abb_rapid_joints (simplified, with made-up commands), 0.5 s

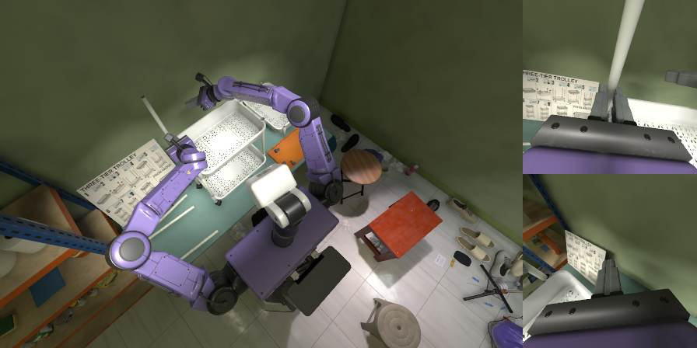R joints 136 17 25 70 41 -33 114, 735 -110 479, 63 63 -45, 71 -70 0, 0. L joints 133 23 60 106 -108 -75 -59, 628 50 486, 94 1 -34, 1 -100 0, 13. Torso joints 826. Base. Camera -21 129 1259, 34 -28 -90, -67 -74 -2
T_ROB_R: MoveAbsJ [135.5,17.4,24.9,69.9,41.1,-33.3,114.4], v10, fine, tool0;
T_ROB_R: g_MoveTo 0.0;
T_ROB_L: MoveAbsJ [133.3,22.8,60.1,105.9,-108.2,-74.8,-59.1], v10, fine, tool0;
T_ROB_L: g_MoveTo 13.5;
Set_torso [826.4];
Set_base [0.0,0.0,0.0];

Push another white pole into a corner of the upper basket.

T_ROB_R: MoveAbsJ [135.0,17.1,24.9,69.1,41.1,-33.7,114.7], v10, fine, tool0;
T_ROB_L: MoveAbsJ [132.6,22.5,59.5,105.8,-109.3,-74.4,-58.2], v20, fine, tool0;
T_ROB_L: g_MoveTo 0.3;
